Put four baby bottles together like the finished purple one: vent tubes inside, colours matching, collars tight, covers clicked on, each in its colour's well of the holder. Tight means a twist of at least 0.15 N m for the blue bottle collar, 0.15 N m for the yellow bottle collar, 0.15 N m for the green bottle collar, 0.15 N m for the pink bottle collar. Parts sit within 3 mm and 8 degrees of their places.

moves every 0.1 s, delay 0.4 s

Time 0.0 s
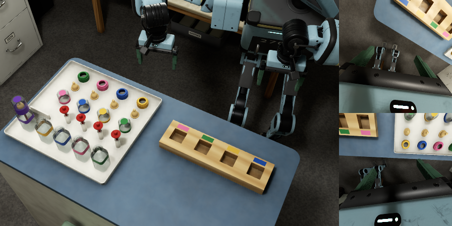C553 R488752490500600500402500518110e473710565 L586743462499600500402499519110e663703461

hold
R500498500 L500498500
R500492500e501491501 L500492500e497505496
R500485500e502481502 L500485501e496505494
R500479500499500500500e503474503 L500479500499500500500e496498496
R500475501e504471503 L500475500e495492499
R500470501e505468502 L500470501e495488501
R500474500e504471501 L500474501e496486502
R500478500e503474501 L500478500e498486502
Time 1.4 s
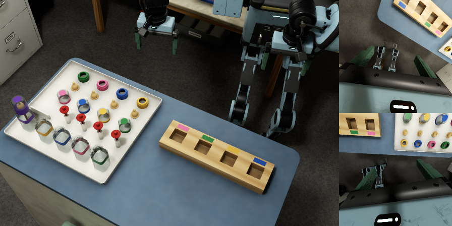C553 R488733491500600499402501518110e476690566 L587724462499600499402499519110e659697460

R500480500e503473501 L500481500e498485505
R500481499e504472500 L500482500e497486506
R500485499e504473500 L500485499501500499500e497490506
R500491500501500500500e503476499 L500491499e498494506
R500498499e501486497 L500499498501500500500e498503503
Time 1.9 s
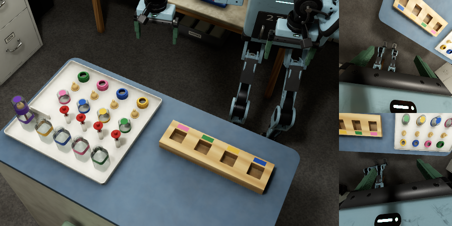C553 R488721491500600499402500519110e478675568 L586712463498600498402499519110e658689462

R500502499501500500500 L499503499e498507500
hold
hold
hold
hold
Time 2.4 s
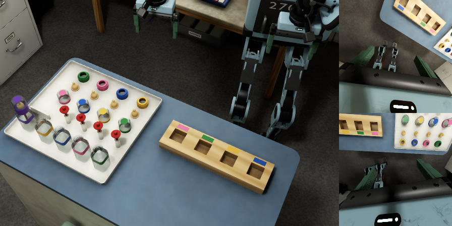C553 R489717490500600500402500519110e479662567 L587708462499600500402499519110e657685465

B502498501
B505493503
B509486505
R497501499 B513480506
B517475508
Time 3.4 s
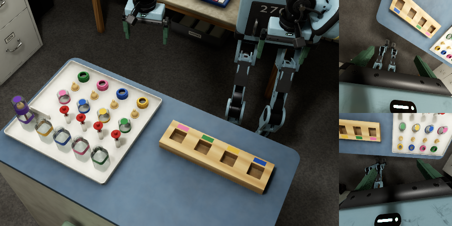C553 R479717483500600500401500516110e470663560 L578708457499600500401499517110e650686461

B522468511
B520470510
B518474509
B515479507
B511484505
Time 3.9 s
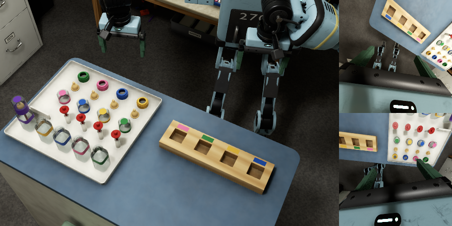C553 R462717468500600500401500512110e450663545 L562708446499600500401499512110e634686454

B506490503
hold
hold
hold
hold
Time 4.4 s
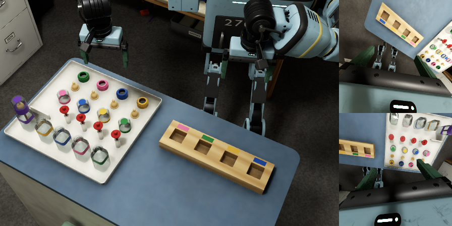C553 R452717457500600500400500509110e436663533 L552708438499600500400499510110e622686448

hold
hold
hold
hold
hold
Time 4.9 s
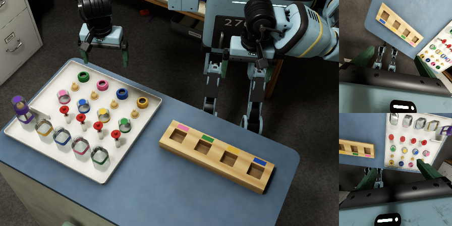C553 R452717457500600500400500509110e436663533 L552708439499600500400499510110e622686448

hold
R503509507500502500460 L515500507e517495498
R506519516500503500460 L531500514e537487498
R509528524500504500460 L542499519e551478502
R510534528500504500500 L545499521e554474507
R509535526500504500500 L541500520e549477510
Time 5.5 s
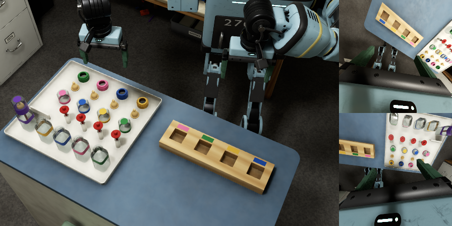C553 R452717457500600500400500509110e435663533 L552708439499600500400499510110e622686448

R507531522500503500500 L535500517e542480512
R505529519500503500500e495522515 L533499516e537486510
R504531519501503500500e501502516 L535499516
R503533520501503500500 L537499517
R500537519500503500500 L540500518
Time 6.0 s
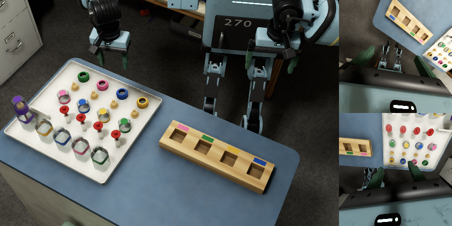C553 R456732470500600500401500516066e429678542 L572708449499600499400499510110e646676450

R496543518500503501500 L543500520
R489546513501503500500 L546500521
R480545504500504500500 L547499522
R472539493500504500500 L543499520
R467531484500504500500 L536500517
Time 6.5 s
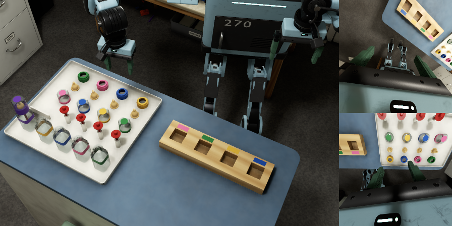C553 R457750480500600500402500522066e429680550 L591708459499600499400499509110e666674457

R463523476500504500500 L524500511e522503517
R461516471500504501500 L510500505e510499509
R461511467500504501500
R461507466500505500500
R462503465500505500500
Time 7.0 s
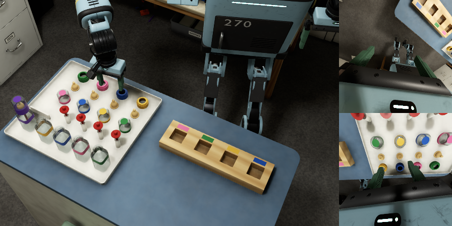C553 R445772479501600500404501529066e427687547 L614708470498600499400499510110e688678470

R464501465500504501500
R466499465500504501500
R467497466500504500500
R474497471500504500500
R483497480500504501500
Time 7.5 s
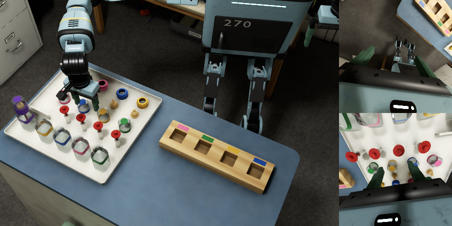C553 R425778461501600500407501536066e426714537 L616708472499600500400499510110e690678472

R491497490500503501500
R496498496
R499499499
hold
hold
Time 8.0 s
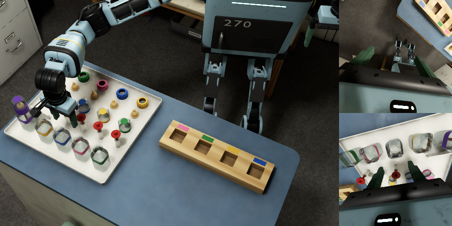C553 R410777444501600500410501543066e432728518 L617708472499600500400499510110e690678472

R495513493
R491527486
R492535485 L500500499
R493535489
R496529494
R499520498
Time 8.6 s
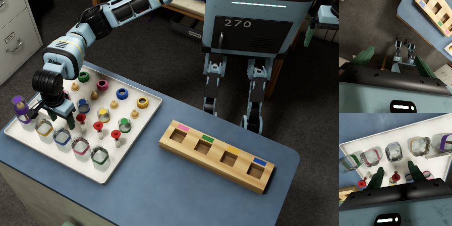C553 R408779442500600500410500544066e433729515 L617708472499600500400499510110e690678472

R500511500
hold
hold
R500499500500501500477
hold
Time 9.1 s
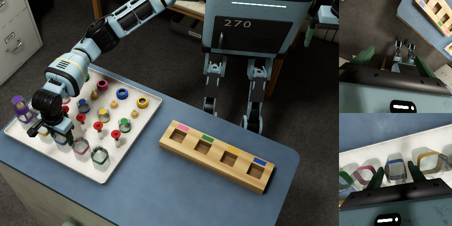C553 R405795437500600500410500544066e439734506 L617708472499600500400499510110e690678472

R500500500
hold
R500497500500500500492
R500483499
R501465499
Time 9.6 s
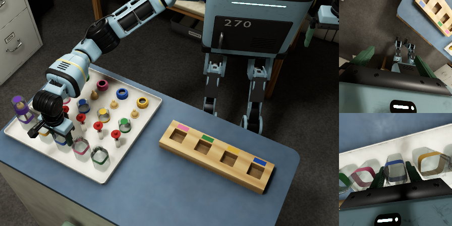C553 R405796437500600500411500545048e440734506 L617708472499600500400499510110e690678472

R503453499e491481506
R507449499
R513447497
R518449496
R524452495
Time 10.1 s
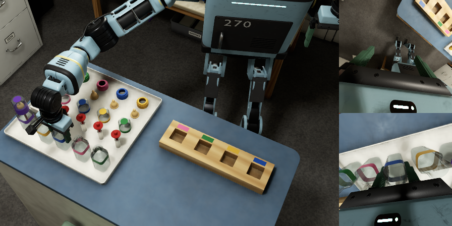C553 R405788437500600499411500545048e438732507 L617708472499600500400499510110e690678472

R531456495e497487497
R537461493e496482498
R541466492e497480496
R546471491e499481494
R549477491e501482493
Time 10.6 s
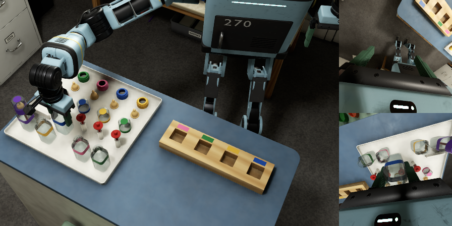C553 R413760436500600500411500545048e435723508 L617708472499600500400499510110e690678472

R552483491500500500500e502483490
R553487490e504484488
R554493490e506485484
R555495489e508487483
R555500490e510492480
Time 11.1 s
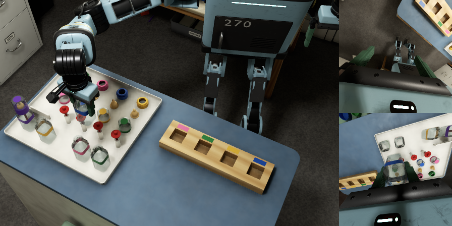C553 R437743433500600500411500545048e434714505 L617708472499600500400499509110e690678472

R555500490e512493479
R554503491e515498476
R554505491e518501475
R553509491e519497475
R553510490e521496475
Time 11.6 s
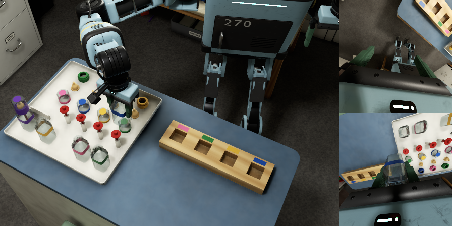C553 R466739429499600500411499545048e438706497 L617708472499600500400499510110e690678472

R553512491e524502474
R553513491499499500500e526506474
R552515491e528507475
R551517491e531508475
R551517491e533508477
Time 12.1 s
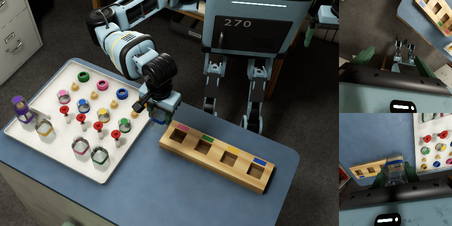C553 R496743425500600501411499545048e448705483 L617708472499600500400499510110e690678472

R551519492e535509479
R550520492e537509481
R549522492e538511483
R548524492e539512485
R548525492e541511487
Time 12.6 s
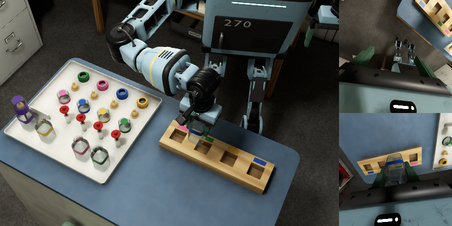C553 R525751421499600500410499544048e466708469 L617708472499600500400499510110e690678472

R547526492e542511490
R546527493e543512493
R544529493e543515497
R540528494e542516500
R529522495
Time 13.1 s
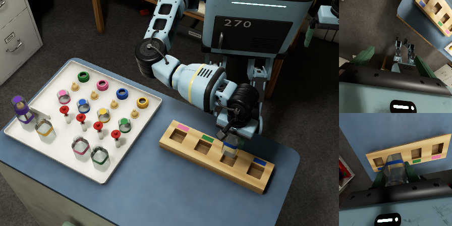C553 R552764418499600501410499545048e488714460 L617708472499600500400499510110e690678472

R517514497
R508506498
hold
R500500500
hold
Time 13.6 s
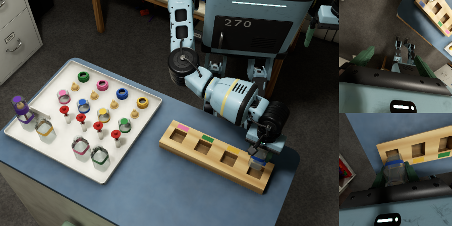C553 R574778415499600501410499545048e511721459 L617708472499600500400499510110e690678472

R499502500
R498508499
R496516498
R497517499
R498515499
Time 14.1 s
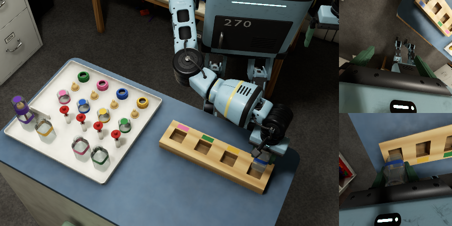C553 R576780415500600500410500545048e514722460 L617708472499600500400499510110e690678472

R499516500
R500518500
R500519500
R500522501
hold
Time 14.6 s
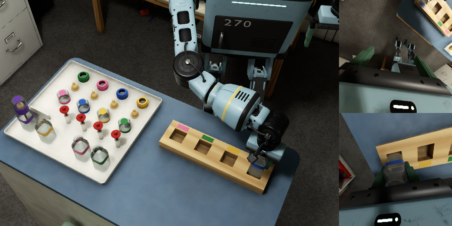C553 R575788414500600500410500545048e514725461 L617708472499600500400499510110e690678472

R500501501
hold
hold
R500500501501500500514
hold
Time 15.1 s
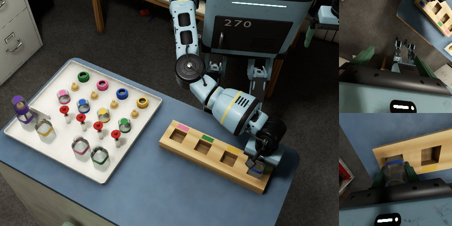C553 R575794414500600500410500545048e515729462 L617708472499600500400499509110e690678472

hold
R500500500
R500498499
R500487499
R500473500
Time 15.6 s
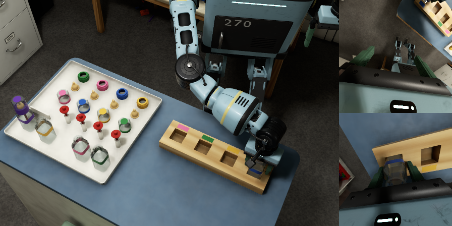C553 R575794414500600500411500545062e515729462 L617708472499600500400499510110e690678472

R500462500e492480494
R499457500500500500470e492477494
R495452501e489476495
R488451503500499500500e483477496
R475458506500498500500e470481498
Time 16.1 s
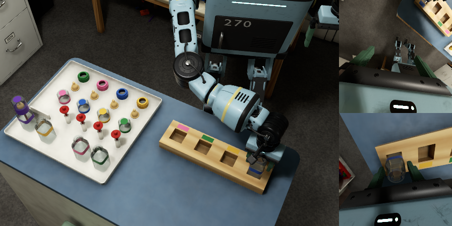C553 R575786414500600500410500545062e514727461 L617708472499600500400499510110e690678472

R462468509
R452480511501498500500
R448491512
R447501513501498500500
R447505514e451503519
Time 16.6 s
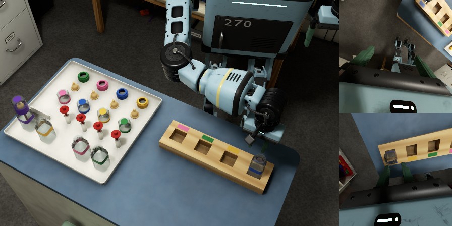C553 R567762416500600499410500543032e505714458 L617708472499600500400499510110e690678472

R447509514501498500500e453503522
R447511513e456504525
R448513513500498500500
R448513513500498500500
R448515513501498501500
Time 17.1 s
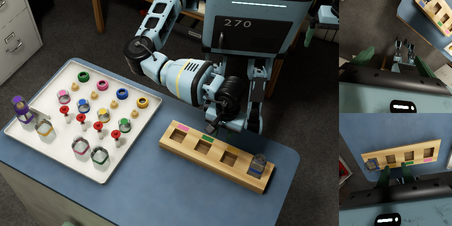C553 R538760422500600500408500540032e478714464 L617708472499600500400499510110e690678472

R449516513
R449516513500498500500
R449516513500498500500e471499533
R449515513500498500500e475497533
R449515513500498500500e478498533
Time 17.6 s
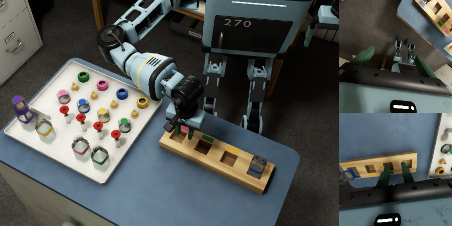C553 R509767428500600500407500536032e455717479 L617708472499600500400499510110e690678472

R449514513500498500500e481497532
R448516514
R448511513500498501500
R450510513
R459507510500498500500
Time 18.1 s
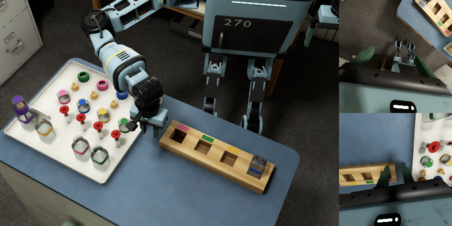C553 R481776434500600500406500533032e439717496 L617708472499600500400499510110e690678472

R471504508
R485501504
hold
hold
hold
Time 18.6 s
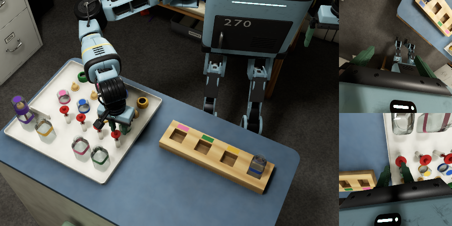C553 R456781440500600500404500529032e432716511 L617708472499600500400499510110e690678472

hold
R500508501
R500515501
R500515501
R500510500
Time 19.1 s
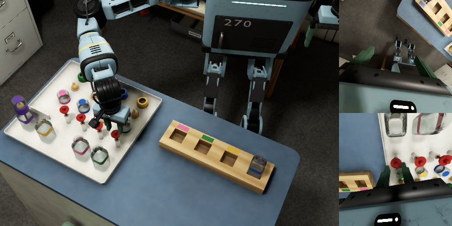C553 R453781440500600500404500529032e431715513 L617708472499600500400499510110e690678472

R500506501
hold
hold
R500500500500500500477
hold
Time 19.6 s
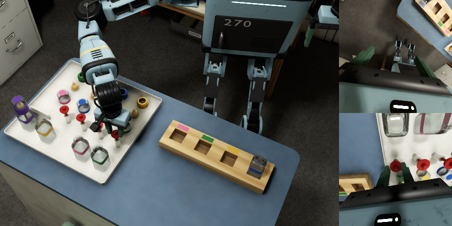C553 R453787440500600500404500529032e431717513 L617708472499600500400499510110e690678472

hold
hold
R500498500
R500488500500500500496
R500476499
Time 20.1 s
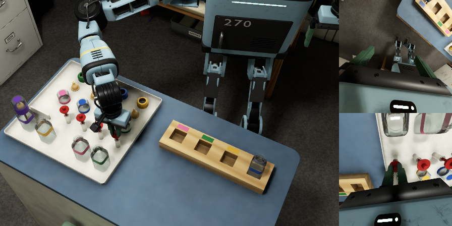C553 R453787441500600500404500529012e431717513 L617708472499600500400499510110e690678472

R500467500
R503462499e498486499
R519465495501498500500
R535470490501497500500
R547477487500497500500
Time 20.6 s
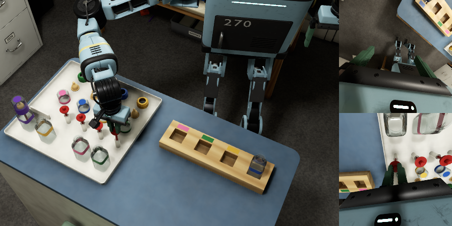C553 R453782441500600500404500529012e431716513 L617708472499600500400499510110e690678472

R551482486500497500500
R553487486500497500500
R553488486500497499500e519499465
R553490486500497499500e521498465
R553490486500497500500e525499464
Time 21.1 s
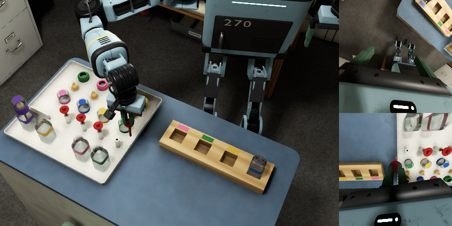C553 R470764437500600500403500525012e433712507 L617708472499600500400499510110e690678472

R553492487500497500500e528500465
R553492486499497500500e531499466
R553494486500496500500e534499466
R553494486500496500500
R554494486500497499500
